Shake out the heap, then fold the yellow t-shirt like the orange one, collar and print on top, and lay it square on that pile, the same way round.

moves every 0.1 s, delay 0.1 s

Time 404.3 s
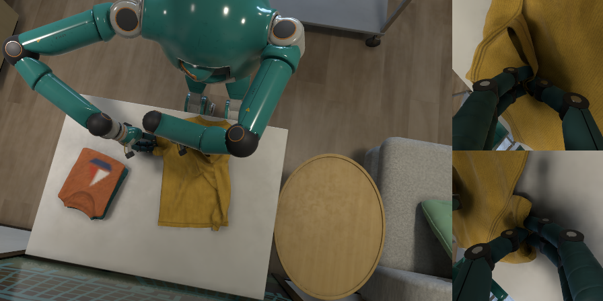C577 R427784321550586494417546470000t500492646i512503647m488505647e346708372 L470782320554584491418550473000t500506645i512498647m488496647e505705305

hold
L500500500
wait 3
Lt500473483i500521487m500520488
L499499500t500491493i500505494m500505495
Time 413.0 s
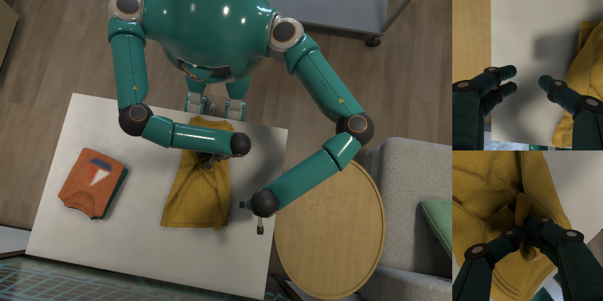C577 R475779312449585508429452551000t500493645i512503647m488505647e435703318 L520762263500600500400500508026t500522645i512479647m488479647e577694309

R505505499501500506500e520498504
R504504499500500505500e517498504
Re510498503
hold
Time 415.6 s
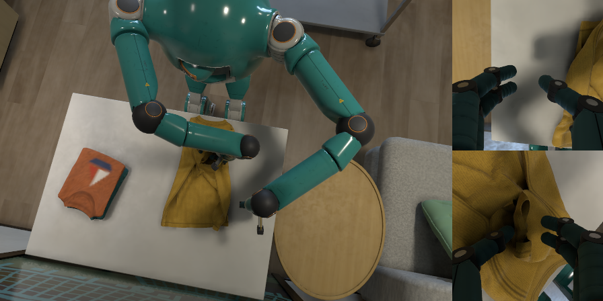C577 R477780312442581509433446551032t500475645i512524647m488524646e444702320 L520762263500600500400500508026t500522645i512479647m488479647e577694309

R504496499e507490503
R504497500e506493502
hold
R500499500
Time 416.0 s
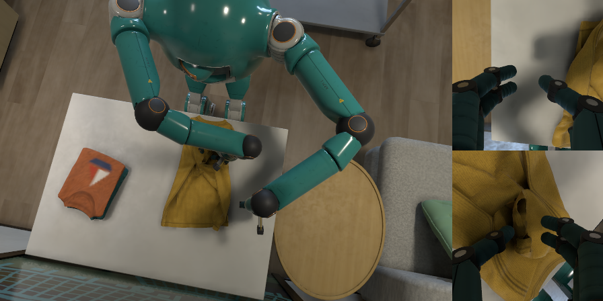C577 R479778312442581509433446551032t500475645i512524647m488524646e446699321 L520762263500600500400500508026t500522645i512479647m488479647e577695309

hold
R500500500
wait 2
R500498500
R500496500500499499500
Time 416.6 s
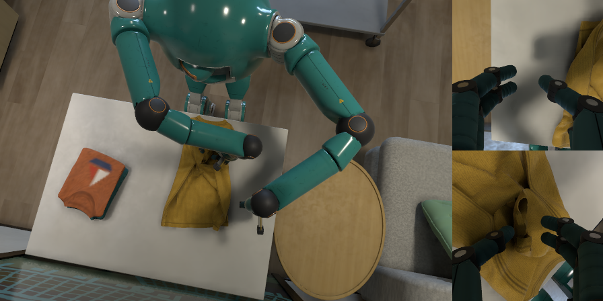C577 R479778312442581509433446551032t500475645i512524647m488524646e447699321 L520762263500600500400500508026t500522645i512479647m488479647e578695309

R500493498500498498500
R499490497500498497500 L499500500499500500500
R499487495500497497500 L499500499
R498485494499496496500 L498500499499500500500
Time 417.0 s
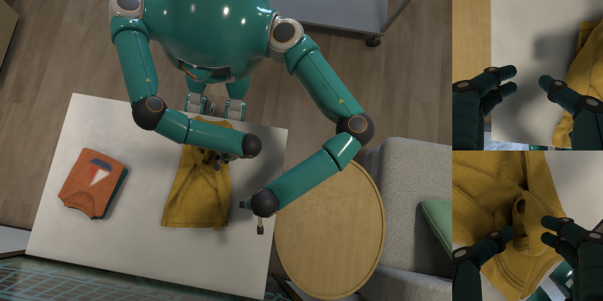C577 R479775311444582508431448550032t500475645i512524647m488524646e445696321 L520762263500600500400500508026t500522645i512479647m488479647e578695309

R498486492499495496500 L498500498
R497487490499495495500 L497500498499500501500
R495489487499494494500 L496500498498499501500
R491490484499493493500 L495500498498499500500
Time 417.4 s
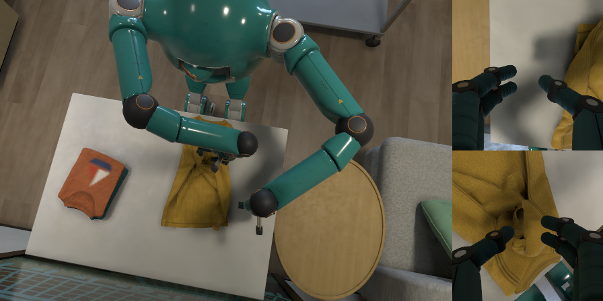C577 R478769308449586503424453545032t500475645i512524647m488524646e440692321 L519762262500600499400500508026t500522645i512479647m488479647e577695309

R487491482499493493500 L493500497498500500500
R483492479498493493500 L492501496498500500500
R480493477498493493500 L491501495498499500500
R478493475498493493500 L490501495
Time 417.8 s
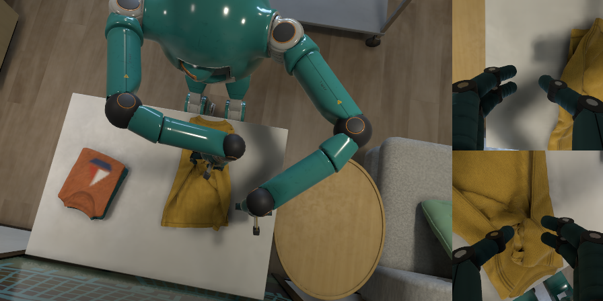C577 R473766300458591497415462538032t500475645i512524647m488524646e429688320 L516762261499600495400500507026t500522645i512479647m488479647e576695308

R478494475499493493500 L489500494498499501500
R478495474499492493500 L488501494
R478497474498492493500 L488501494498500501500
R479498474498493493500 L487501495498500500500
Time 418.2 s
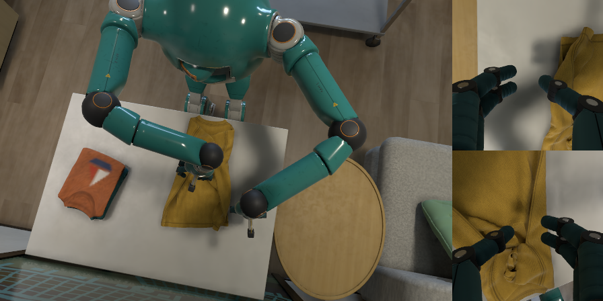C577 R464763289469595492408472529032t500475645i512524647m488524646e416686320 L511762258499600493400499506026t500522645i512479647m488479647e572696306

R481499475498494494500 L488501495498499500500
R482500475499495494500 L488501495497499500500
R482502475499495495500 L487501494e490498497
R482502474498495495500 L486502494498500501500e488498496
